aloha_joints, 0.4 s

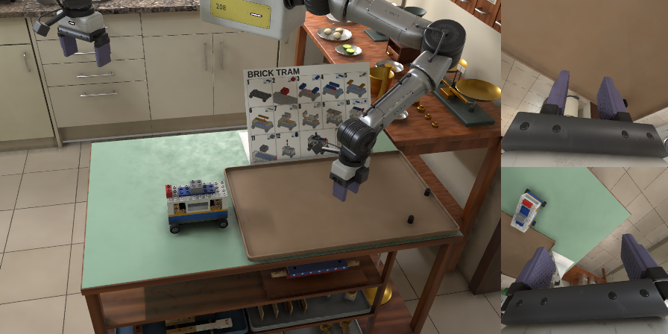R joints 99 28 -88 82 97 -97 54, 593 -140 437, 0 0 -100, 0 -100 0, 94. L joints 54 81 -87 107 74 -61 -80, 369 488 117, 0 0 -100, -94 34 0, 41. Torso joints 469. Base. Camera 1385 711 958, -71 -36 -61, -47 88 4
[0.942, 1.421, -1.521, 1.868, 1.286, -1.057, -1.400, 0.44, 1.733, 0.491, -1.535, 1.430, 1.697, -1.701, 0.950, 1.00, 0.469, 0.000, 0.000, 0.000]

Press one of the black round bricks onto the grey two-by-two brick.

[0.849, 1.550, -1.546, 1.739, 1.412, -0.888, -1.535, 0.44, 1.733, 0.491, -1.536, 1.430, 1.697, -1.701, 0.950, 1.00, 0.469, 0.000, 0.000, 0.000]
